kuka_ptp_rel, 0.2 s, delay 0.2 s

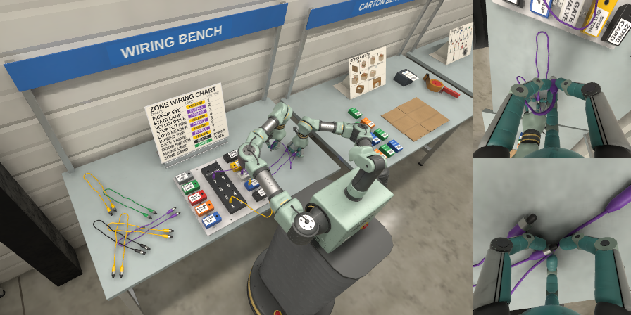R joints 69 48 -78 97 -138 107 -27, 501 -287 3, 0 0 -100, -76 -65 0, 24, tips 0 -19 133, 18 11 133, -18 10 133. L joints 93 1 -80 76 -134 125 77, 508 -66 186, 0 0 -100, 70 72 0, 8, tips 0 15 146, 9 -5 146, -10 -5 146. Torso joints 374. Base. Camera -163 764 1332, 48 -42 -77, -58 -81 9

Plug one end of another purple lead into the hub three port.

R: PTP_REL {A1 0.00, A2 0.02, A3 0.00, A4 0.05, A5 0.00, A6 0.00, A7 0.03}
R: GRIP(7.7)
R: SET_thumb({thumb_x 0.0, thumb_y 7.0, thumb_z -4.4})
R: SET_index({index_x -8.3, index_y -4.8, index_z -5.0})
R: SET_middle({middle_x 7.3, middle_y -4.2, middle_z -6.1})
L: PTP_REL {A1 0.01, A2 0.01, A3 0.01, A4 0.05, A5 0.00, A6 0.01, A7 0.03}
L: GRIP(0.0)
L: SET_index({index_x 1.2, index_y 0.0, index_z 0.2})
